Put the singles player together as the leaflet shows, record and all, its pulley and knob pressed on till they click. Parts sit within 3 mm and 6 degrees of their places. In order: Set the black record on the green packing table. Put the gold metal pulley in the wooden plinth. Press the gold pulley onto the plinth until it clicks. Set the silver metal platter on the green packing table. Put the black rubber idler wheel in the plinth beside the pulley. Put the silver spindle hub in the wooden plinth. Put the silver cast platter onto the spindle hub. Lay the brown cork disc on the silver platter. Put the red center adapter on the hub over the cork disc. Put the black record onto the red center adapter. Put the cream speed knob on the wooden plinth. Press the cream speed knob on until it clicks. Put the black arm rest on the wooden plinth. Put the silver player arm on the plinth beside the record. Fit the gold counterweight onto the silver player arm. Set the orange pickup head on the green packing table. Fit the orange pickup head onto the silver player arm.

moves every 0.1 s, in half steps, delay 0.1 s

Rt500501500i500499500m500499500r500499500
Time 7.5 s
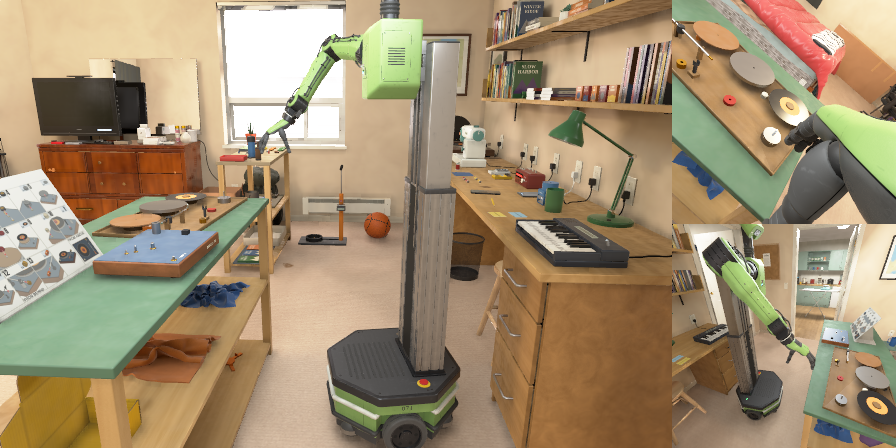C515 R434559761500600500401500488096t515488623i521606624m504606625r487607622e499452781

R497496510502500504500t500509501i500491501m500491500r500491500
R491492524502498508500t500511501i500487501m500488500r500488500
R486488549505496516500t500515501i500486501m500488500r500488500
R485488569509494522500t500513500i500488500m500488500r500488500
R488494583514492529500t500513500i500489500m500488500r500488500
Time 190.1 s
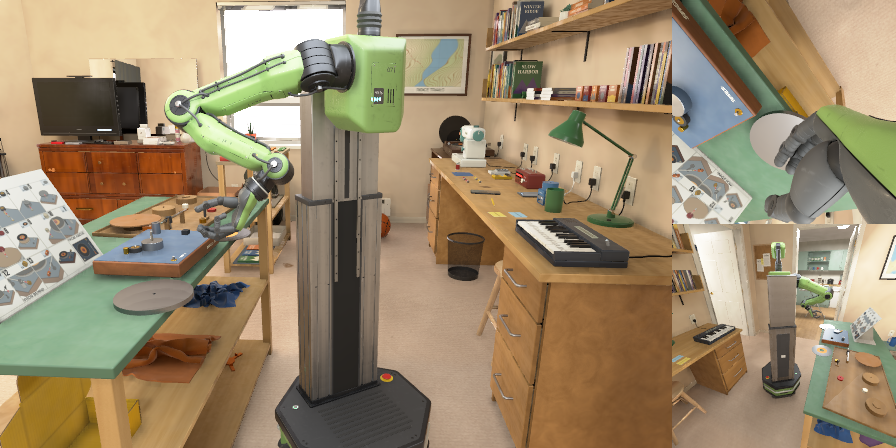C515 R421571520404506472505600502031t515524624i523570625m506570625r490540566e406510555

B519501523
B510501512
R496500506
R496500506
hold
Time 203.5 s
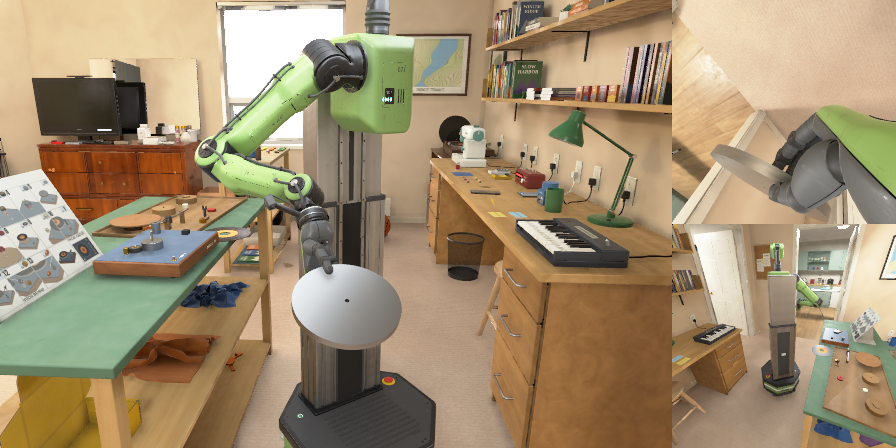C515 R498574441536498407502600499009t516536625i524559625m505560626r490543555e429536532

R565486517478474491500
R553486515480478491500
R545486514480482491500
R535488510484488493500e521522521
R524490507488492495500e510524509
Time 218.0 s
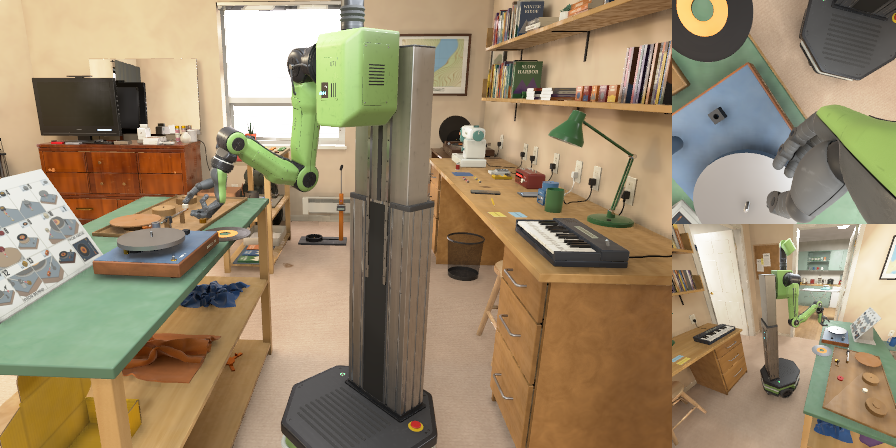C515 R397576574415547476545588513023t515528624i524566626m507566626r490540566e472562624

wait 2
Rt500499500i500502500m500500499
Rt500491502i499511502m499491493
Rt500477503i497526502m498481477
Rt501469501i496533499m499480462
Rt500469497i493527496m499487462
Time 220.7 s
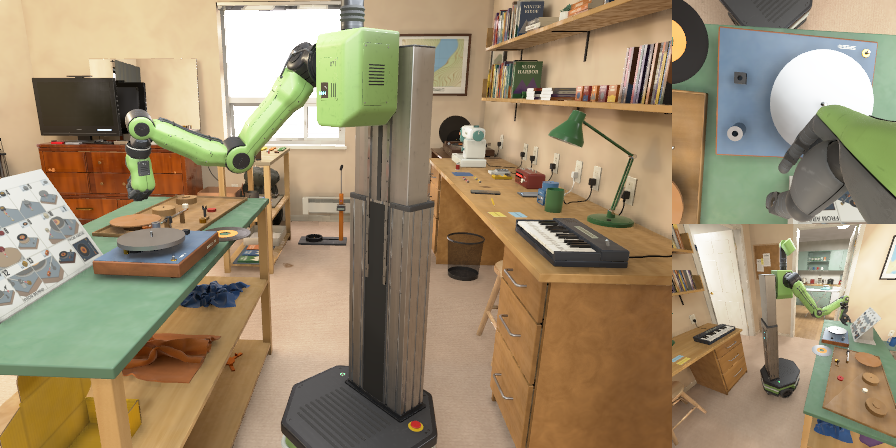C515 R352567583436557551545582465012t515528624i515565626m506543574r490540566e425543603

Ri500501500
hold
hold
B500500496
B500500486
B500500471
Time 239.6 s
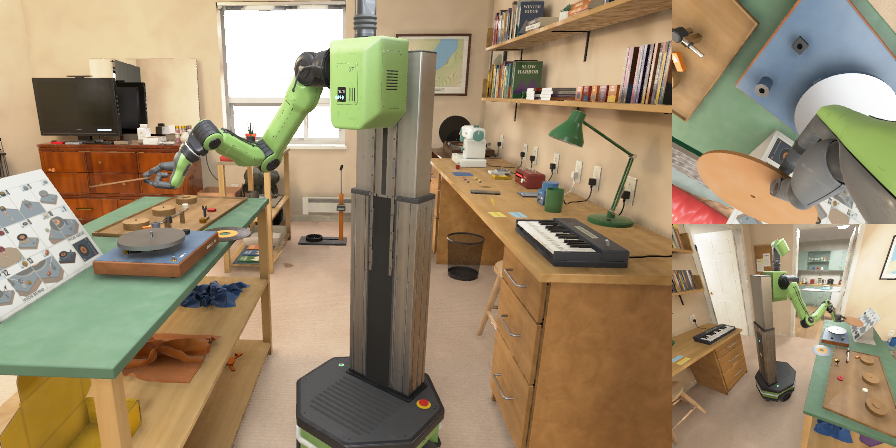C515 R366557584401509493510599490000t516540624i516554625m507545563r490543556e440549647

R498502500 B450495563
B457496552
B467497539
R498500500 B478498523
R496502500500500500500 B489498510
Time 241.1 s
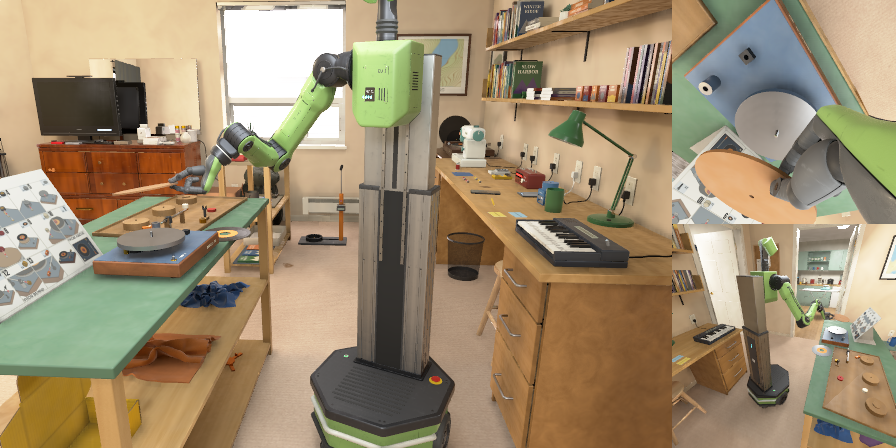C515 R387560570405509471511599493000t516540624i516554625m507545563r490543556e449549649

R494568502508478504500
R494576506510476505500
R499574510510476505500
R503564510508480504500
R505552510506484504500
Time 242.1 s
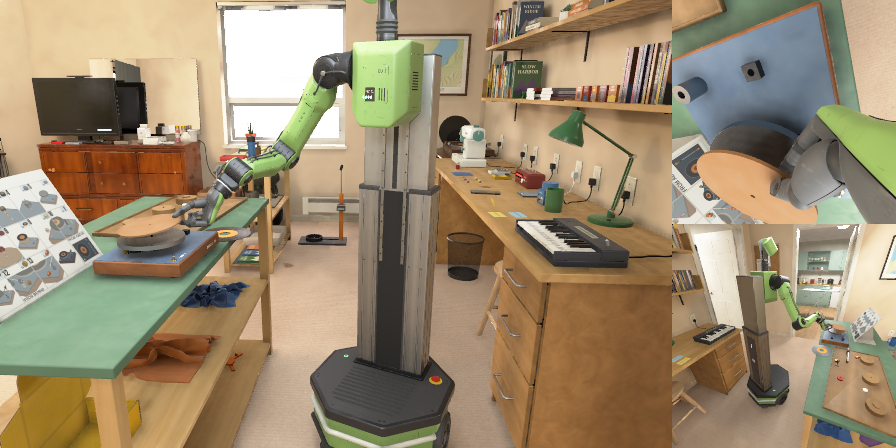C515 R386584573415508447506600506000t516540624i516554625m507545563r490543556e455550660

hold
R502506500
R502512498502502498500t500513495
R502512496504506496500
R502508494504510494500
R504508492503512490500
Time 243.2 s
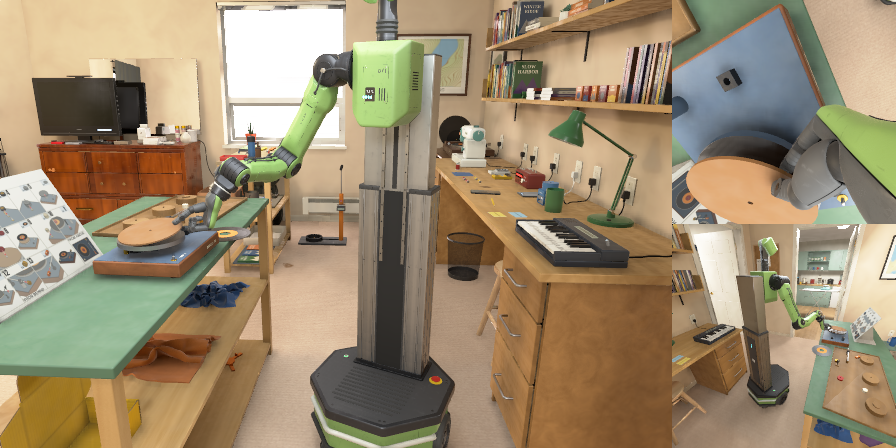C515 R387588570410522463520598509000t515540624i516554625m507545563r490543556e458555647

R503502482503520484500
R501502484503520486500t502512495i502490496
R501502484503520486500
R501502484503522486500
R501502484501520486500
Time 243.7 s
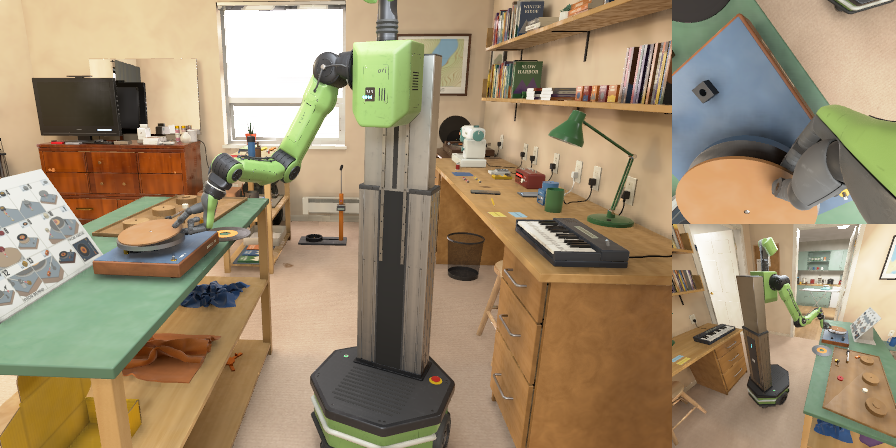C515 R388589567409536481535593508000t515541623i517555625m507545563r490543556e457556633

R501500486501516488500
R501500490502512492500
R502500492500508494500
hold
hold
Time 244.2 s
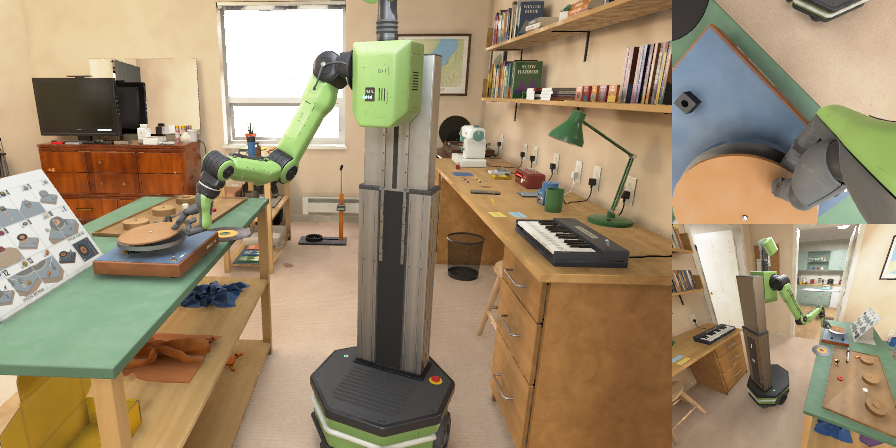C515 R388590564410544493544590503000t515541623i517555625m507545563r490543556e456555624

hold
Rt501505498i501494498
Rt500501500i500499500
Rt500499500i500502500
Rt500498500i500503500
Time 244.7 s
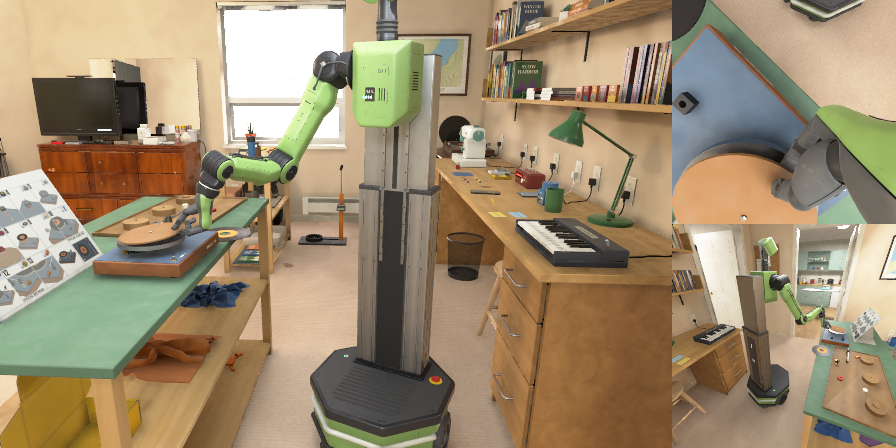C515 R388590564411544494544590503000t515540623i517556625m507545563r490543556e456555624

Rt500498500
hold
Rt500499500
Ri499501500
R506498502
R514496503500498500500i499502500
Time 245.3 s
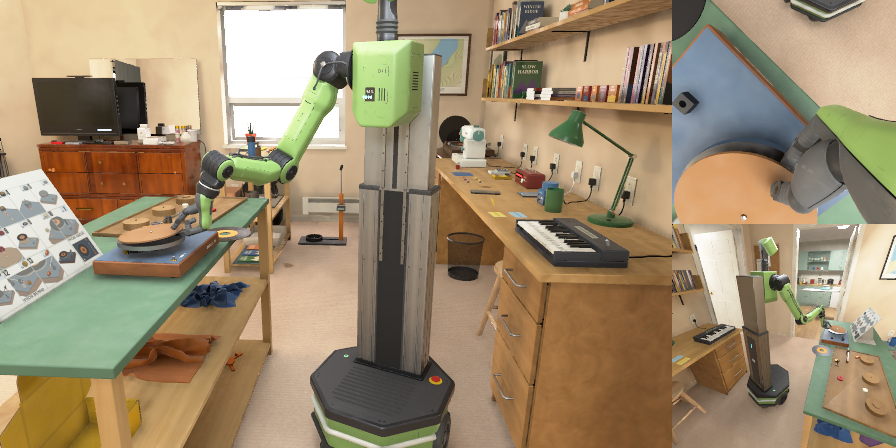C515 R388590564411544494544590503000t515538623i517558625m507545563r490543556e456555624

R520496505500496500500
R524494507500494500500i501500500
R528490507500494500500i500499500
R534484508500494500500i500499500
R530472508t500499500m500500502r500499501
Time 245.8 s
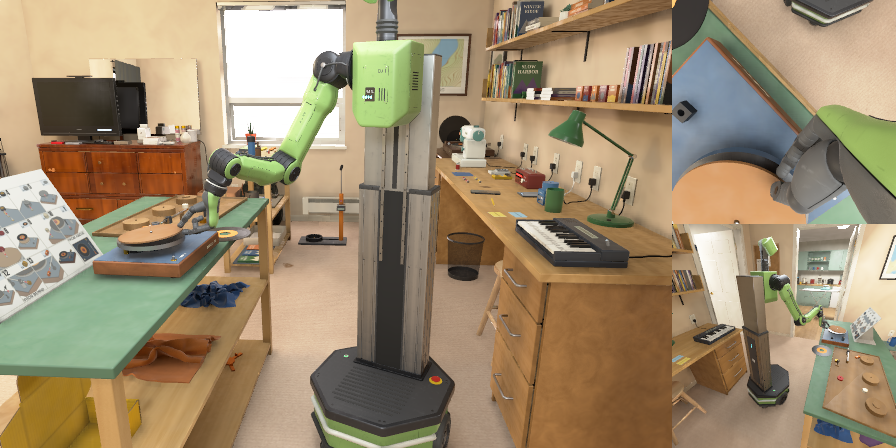C515 R394588565411544490544590505000t515538623i516560625m507545563r490543556e458557627

R522462505500500500500t500497501r500499505
R510460501500506500500t500496501i500501500m500499507r500497506
R498464502498512500500m500499504r500498506
R488470507494522500500t500490500i499509500m500498505r500499505
R483480511488532503500t500482500i499517500m500499504
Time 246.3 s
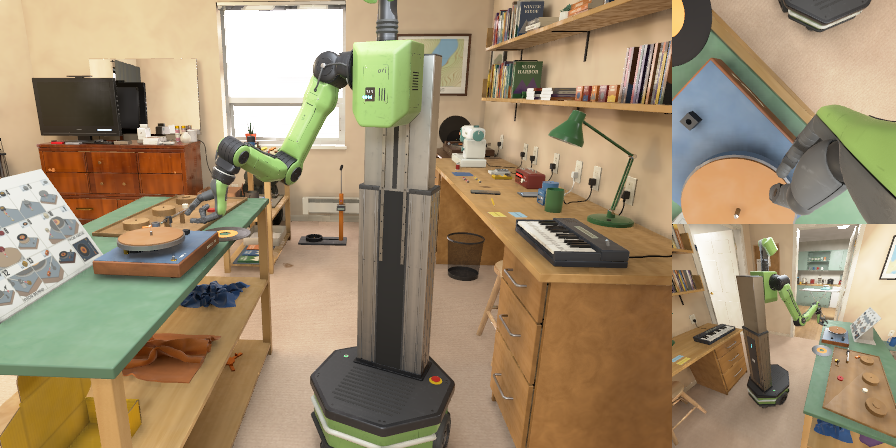C515 R399580566411544492544590503002t515535624i516560625m507544568r490540562e459557628

R477488515482540505500t500482500i499517500r500500502
R471496518478548505500t500488500r500500501
R467500520476552505500m500501503r500500501
R467504522474554507500
R467504520472554507500
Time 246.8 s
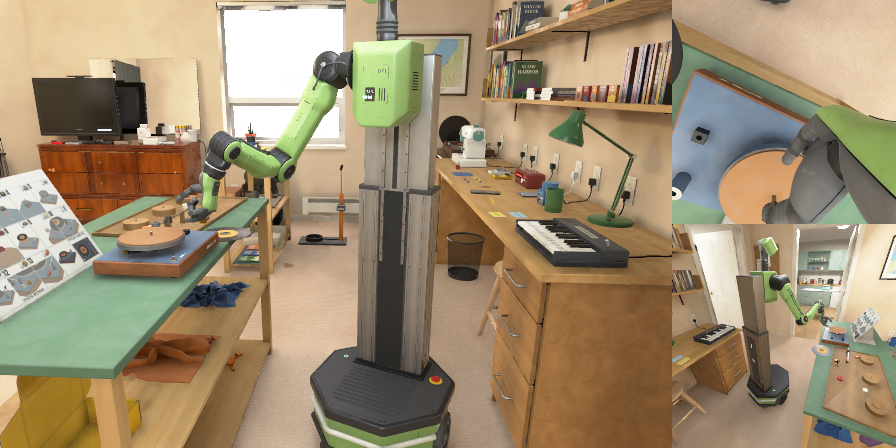C515 R392577571411542519537589473030t515516624i515578625m507543573r490540566e453554627

R469504520472554507500
R469504518472552507500
R469504518470552508500
R469504516470552510500
R469504518468552510500
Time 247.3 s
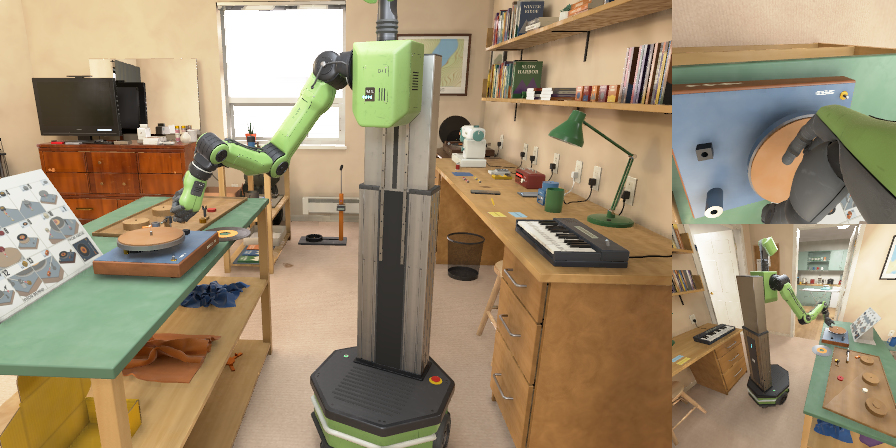C515 R384578578425545548510579440031t515515624i515578625m507543575r490540566e448551629

R469504516468552510500
R469504514468550510500
R469506514468550510500
R469506514466550510500
R467506516467550512500
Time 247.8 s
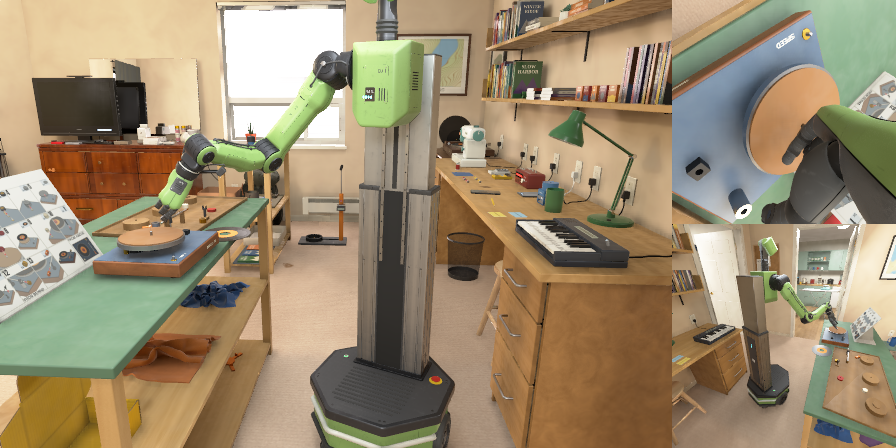C515 R377580582448556564471559424031t515515624i515578625m507543575r490540566e443547630

R465504514467548512500
R465504514465548512500
R465502512465548512500
R463502514465546512500
R461500514465546514500
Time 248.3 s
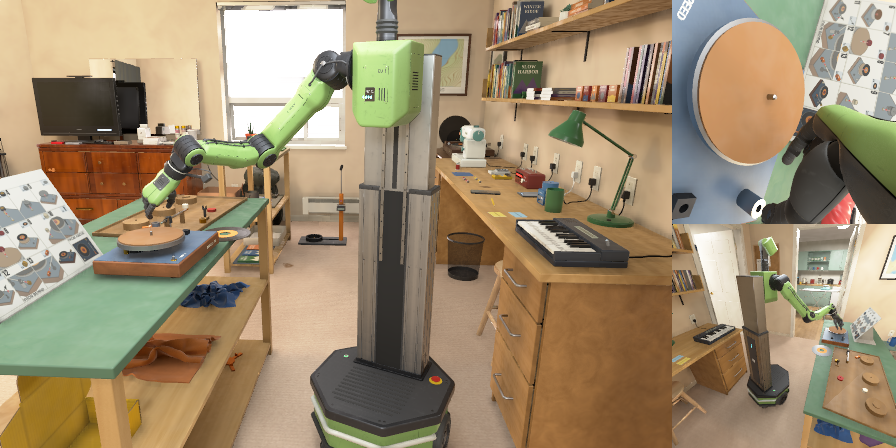C515 R368582586470572562434531432031t515515624i515578625m507543575r490540566e439543632

R463500514465544514500
R465498512469538512500
R470498510472532509500
R476496509478526509500
R482496509482520507500
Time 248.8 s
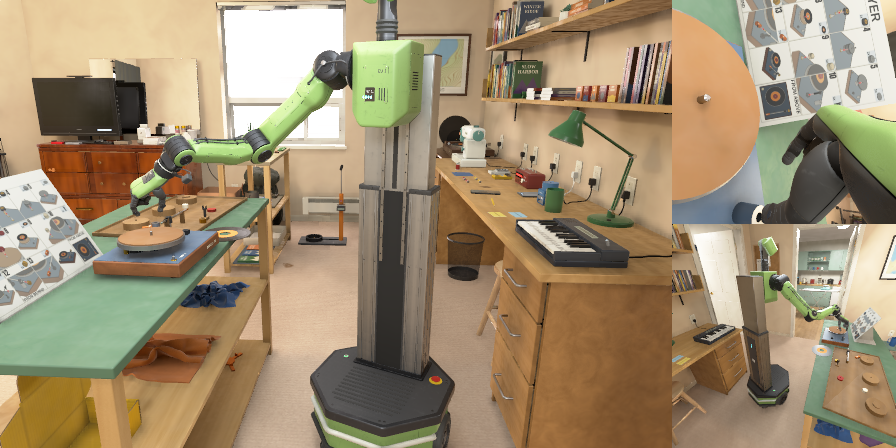C515 R359583588483586548411507455031t515515624i515578625m507543575r490540566e436540634

R488498507488514505500
R494498504492508502500
hold
hold
R500500500
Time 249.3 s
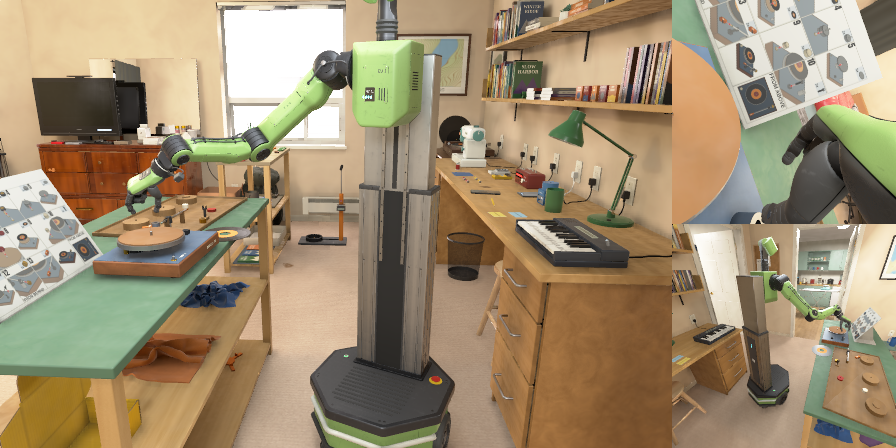C515 R357582589484590541406499466031t515515624i515578625m507543575r490540566e435539635

hold
R500500500500500500500 B496500500
B483500502
B467500505
B455500506
B452500506
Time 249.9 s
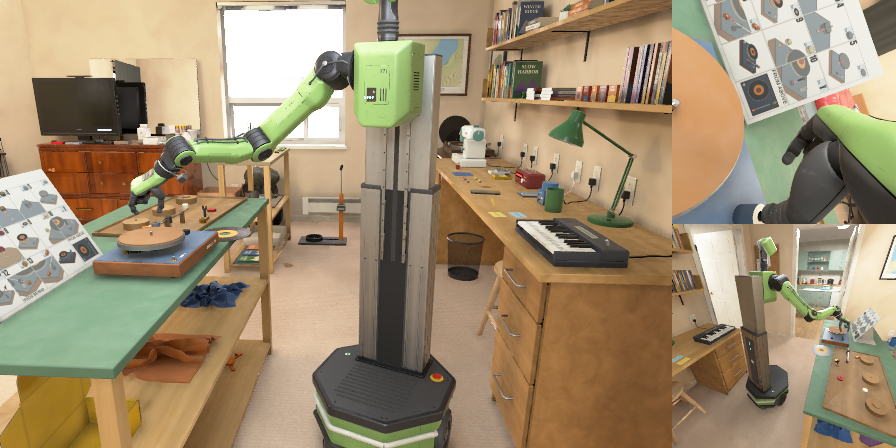C515 R359583592484590541406500465031t515515624i515578625m507543575r490540566e438539640

B457500506
B471500505
B488500501
B498500491
B501500478
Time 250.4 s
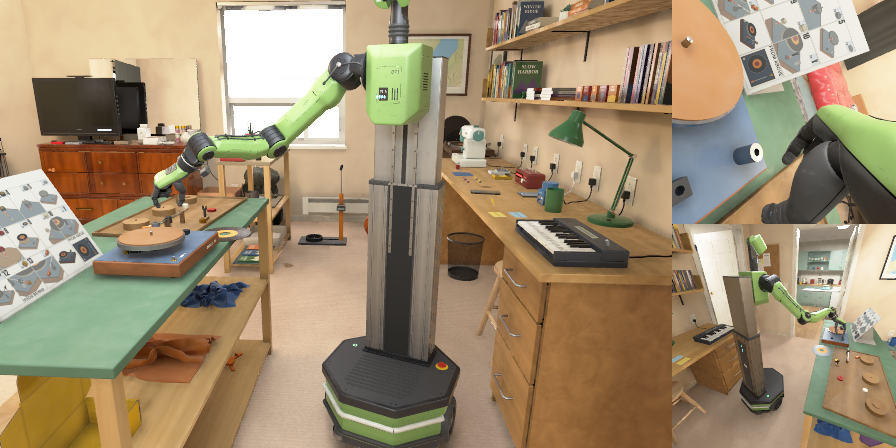C515 R369582607483590540407499463031t515515624i515578625m507543575r490540566e445539655

B501500463
R500496508 B501500449
B500500438
R500500502 B500500430
R500502500 B500500425
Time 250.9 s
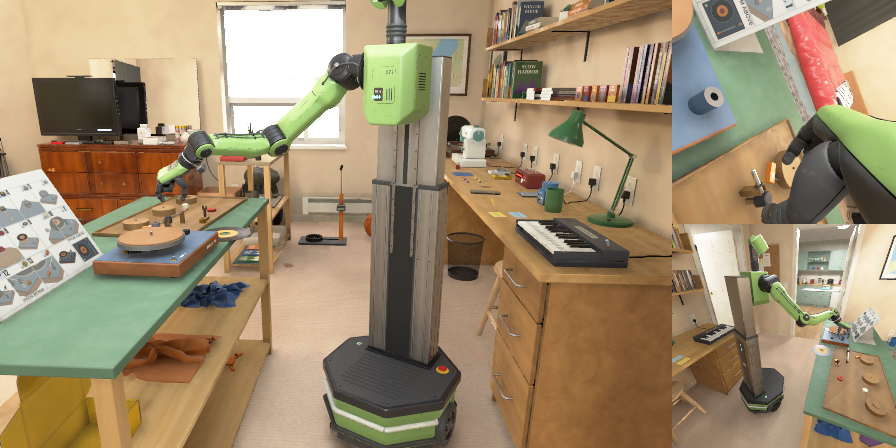C515 R364582634489590542403499477031t515515624i515578625m507543575r490540566e447539670

R500500502500500500500 B500500423
B500500424
B500500427
B500500433
B500500442
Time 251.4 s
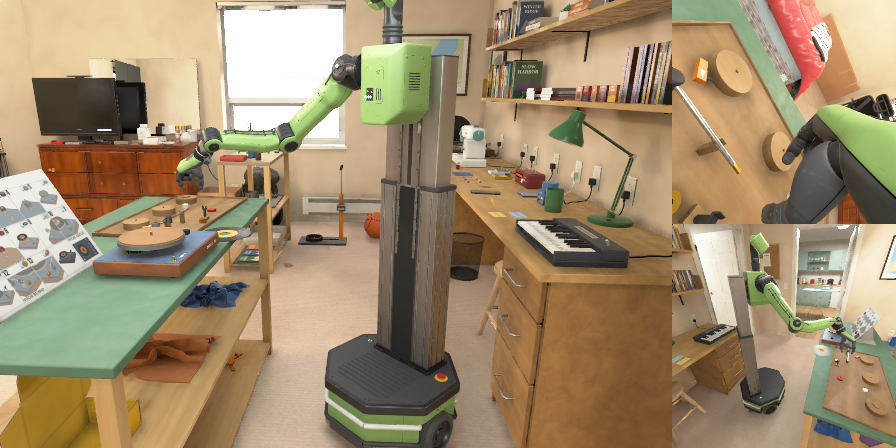C515 R366582686501590544400499504031t515515624i515578625m507543575r490540566e456539698

R502498498 B500500454
R500498496 B499500468
B499500483
hold
R500500496
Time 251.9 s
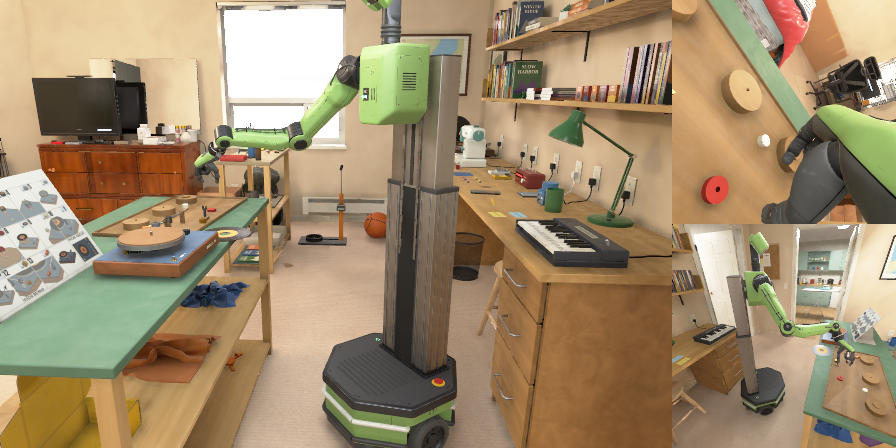C515 R373582713507590543402499519031t515515624i515578625m507543575r490540566e464539712

hold
hold
hold
R500516500500496500500
R498534498500492500500
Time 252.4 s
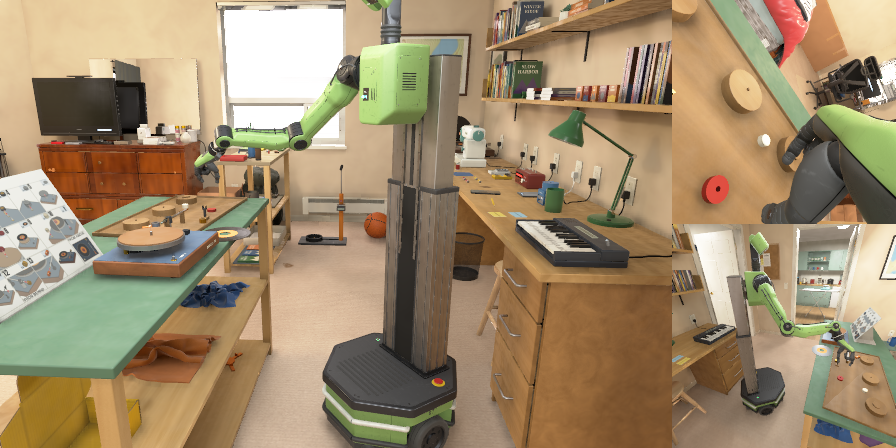C515 R373582713507590543402499519031t515515624i515578625m507543575r490540566e464539712

R498552498500488500500
R498560498498486500500
R500560498498486500500
R502550498500488500500
R504536498500490500500
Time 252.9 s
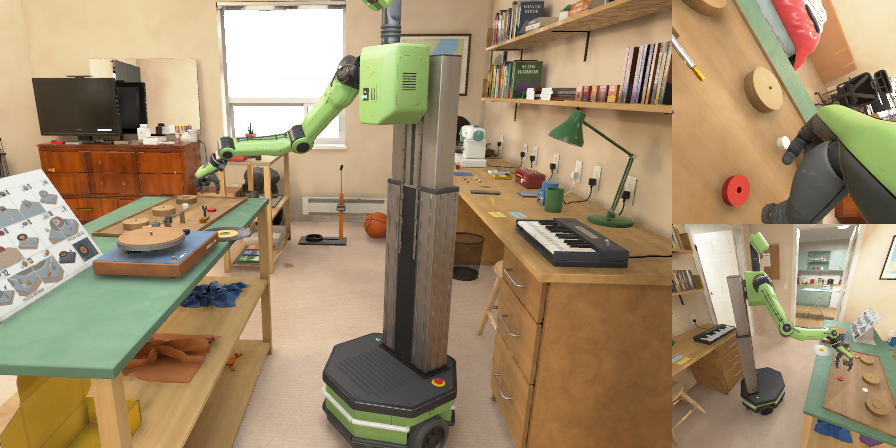C515 R372595712503590543400500509031t515515624i515578625m507543575r490540566e466542710

R502524498500494500500
R500512500
hold
hold
hold
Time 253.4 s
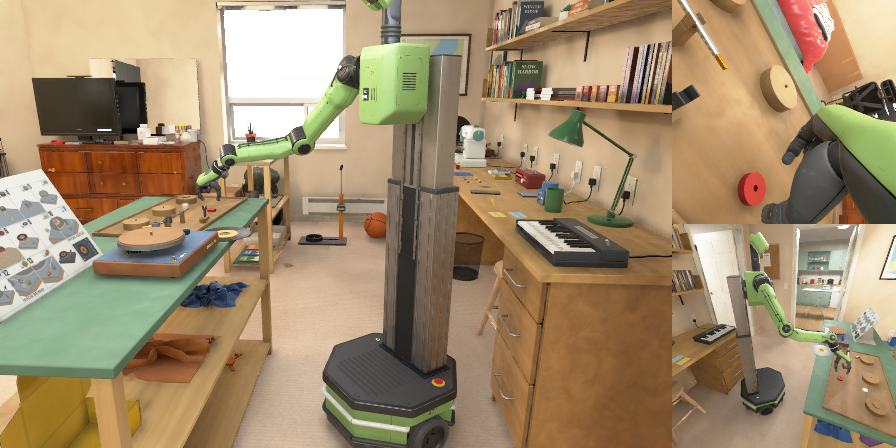C515 R373600712502590543400500504031t515515624i515578625m507543575r490540566e467543709

R500512502500498500500
R500526504500494500500
R500532504500492500500
R500532506500494500500
R500530506500494500500
R500526504
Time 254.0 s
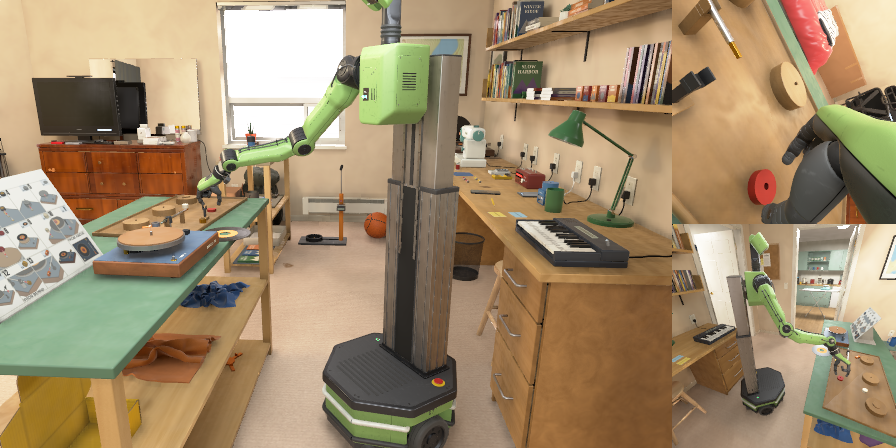C515 R372606713500590543400500499031t515515624i515578625m507543575r490540566e467544708

R500520504500496500500
R500514504
R502508502
hold
hold
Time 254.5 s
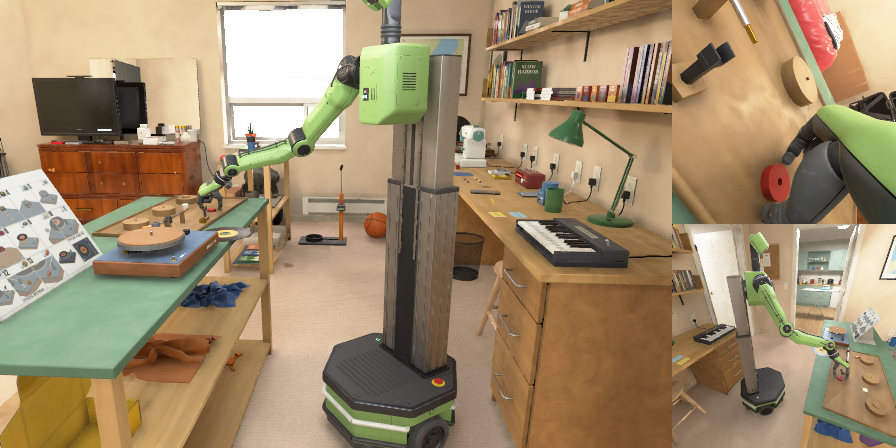C515 R373611714499591542400501496031t515515624i515578625m507543575r490540566e467544706

R500500500t500505500i500496500
Rt500506500i500495500
Rt500506500
Rt500504500i500495500
Rt500504500i500495500
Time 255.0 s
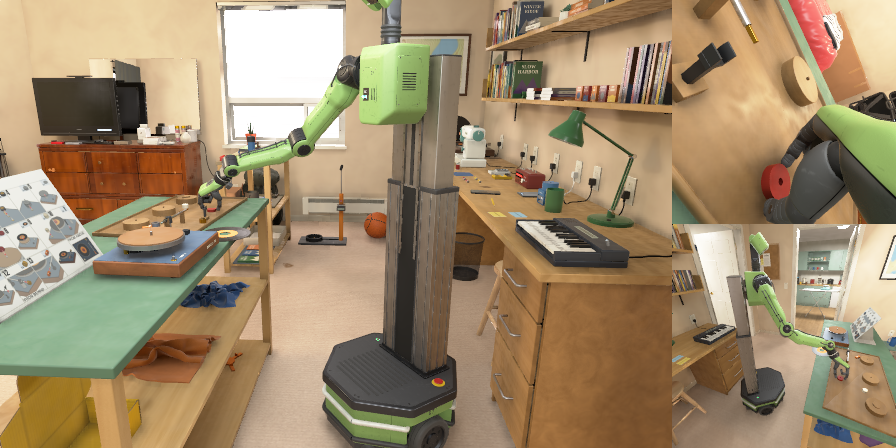C515 R373611714499591542400500496023t515521624i515574625m507543575r490540566e467544706

Ri500495500
Rt500504500i500495500
Rt500502499i501497499m500500499
Rt500507499i501493499m500500497r500500498
Rt501511497i502489497r500500497
Rt501511498m500500497
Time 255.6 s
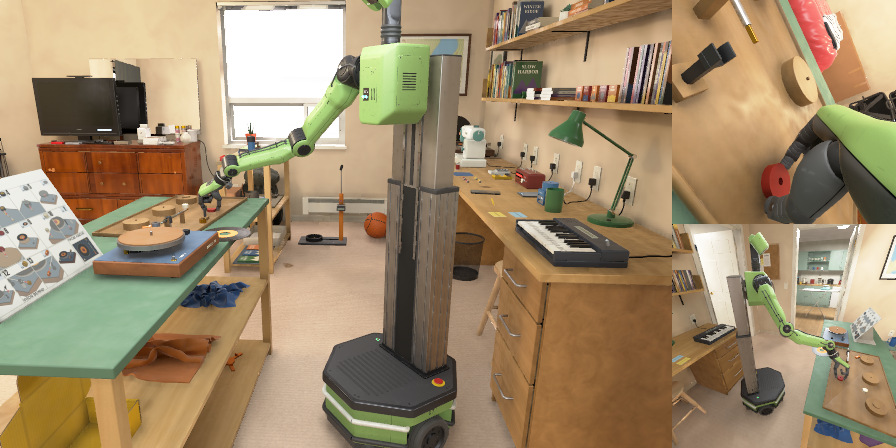C515 R373611714499591542400500496019t515523624i515571625m507543573r490540566e467544706

Rt501511498i501488498m500500497r500500497
Rt501507499i501492499m500500497r500500497
Rt501504499i500495499m500500497
Rt501505499m500500497r500501497
R500498500
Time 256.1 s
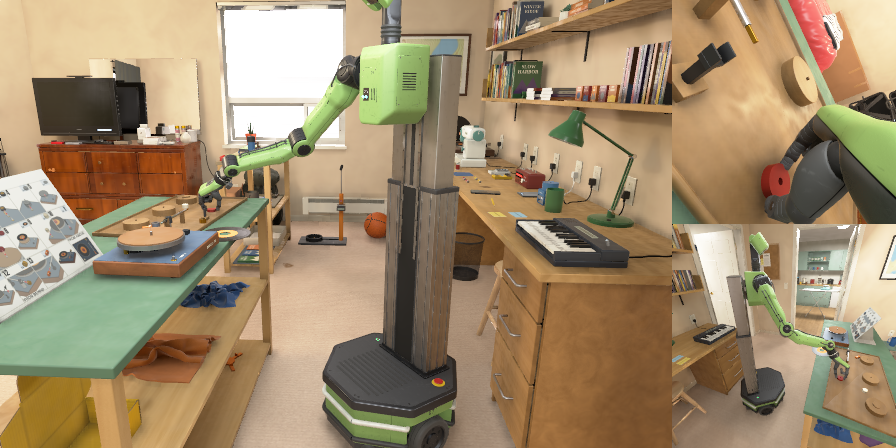C515 R373611714499591542400500496019t515523624i515570625m507544569r490540561e467544706

R500486500500502502500r500501499
R498472500500506502500
R498462500500510500500
R498454498500512500500
R498440498502514500500
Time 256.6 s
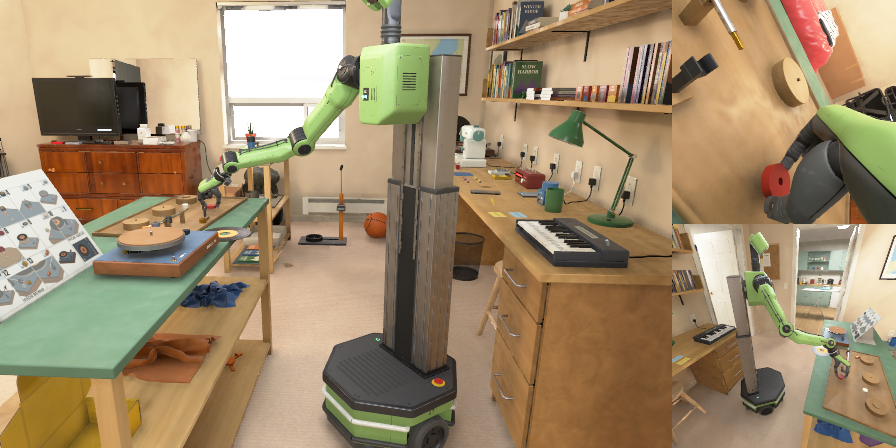C515 R372607715500591542400500500019t515523624i515570625m507544567r490541559e467543708

R498426498502518500500
R496420498502518500500
R496424494502516500500t500506499
R497438484
R496456470500502496500
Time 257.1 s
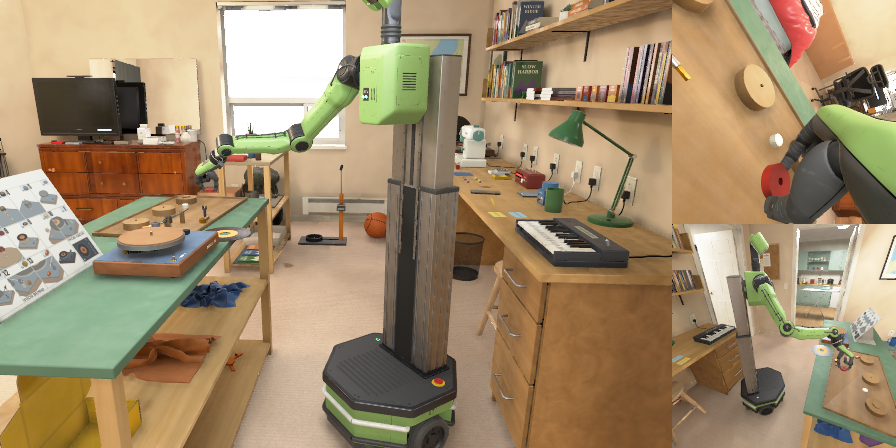C515 R372589714506590543401499514019t515523624i515570625m507544567r490541559e464540711

R495476450498492494500
R493490432498482494500
R490506412498472494500
R487512399496468494500
R486514391496466494500
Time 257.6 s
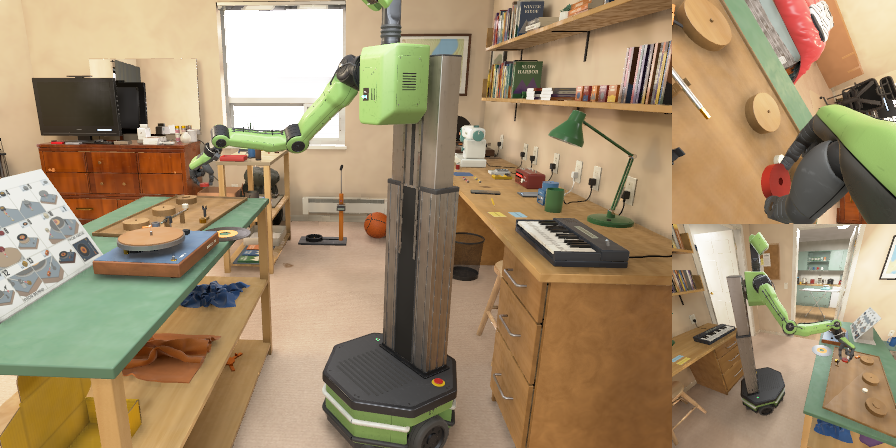C515 R370583700505591542400504504019t515523624i515570625m507544567r490541559e462541704

R488510388496464496500
R488504386496464498500
R490500388498464500500
R492496388498464502500
R494492386498464502500
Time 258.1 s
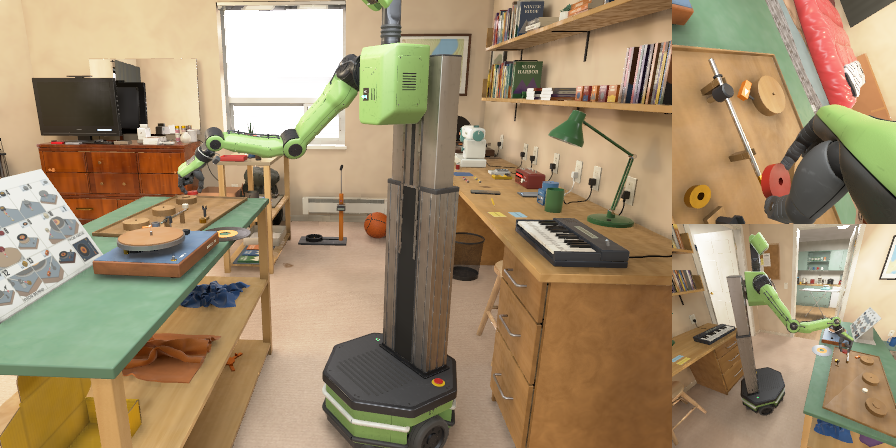C515 R367585671495592540404507472019t515523624i515570625m507544567r490541559e460544688

R494486388498466504500
R495484392498468506500
R497484404498472506500
R500482416498474506500
R500482430498480506500
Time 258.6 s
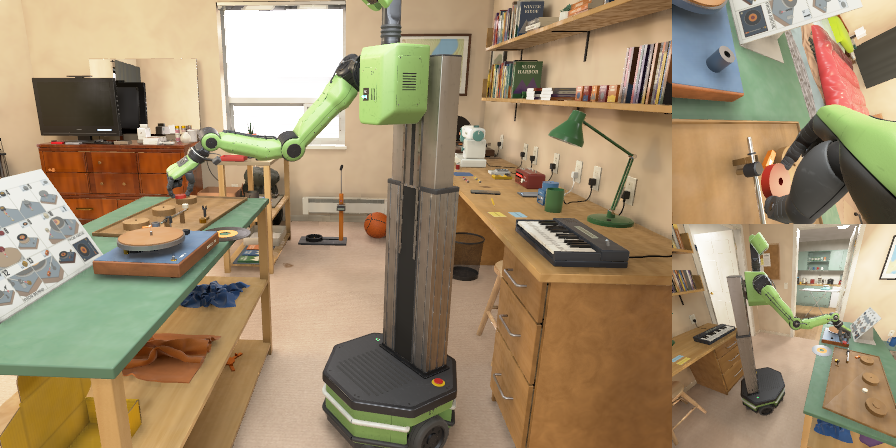C515 R365582644480592535416503445019t515523624i515570625m507544567r490541559e459544673

R501486444500484504500
R502490460500488502500
R501494472500492502500
R501498486
hold
